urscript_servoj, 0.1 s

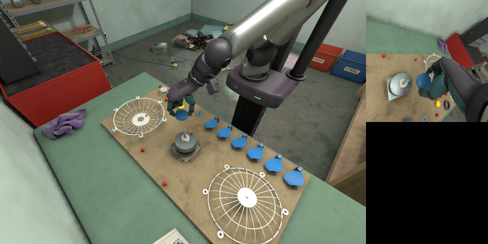R joints -61 28 -71 112 8 28 35, 519 -44 197, 0 0 -100, 74 -67 0, 29, tips 16 13 124, 15 69 125, 6 44 63, -10 42 56, -22 42 50. Torso joints 668. Base. Camera 795 263 626, -45 -48 -76, -70 71 -3
servoj([-1.0578, 0.4944, -1.2451, 1.9627, 0.1438, 0.4813, 0.6056])
rq_move(179)
set_thumb([0.016, 0.013, 0.124])
set_index([0.015, 0.069, 0.125])
set_middle([0.006, 0.044, 0.063])
set_ring([-0.010, 0.042, 0.056])
set_little([-0.022, 0.042, 0.050])
set_torso([0.668])
set_base([0.000, 0.000, 0.0000])

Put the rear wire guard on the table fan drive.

servoj([-0.8462, 0.3840, -1.1855, 2.0146, 0.1218, 0.3961, 0.4385])
rq_move(220)
set_thumb([0.017, 0.032, 0.121])
set_index([0.018, 0.051, 0.121])
set_middle([0.006, 0.045, 0.063])
set_ring([-0.010, 0.043, 0.056])
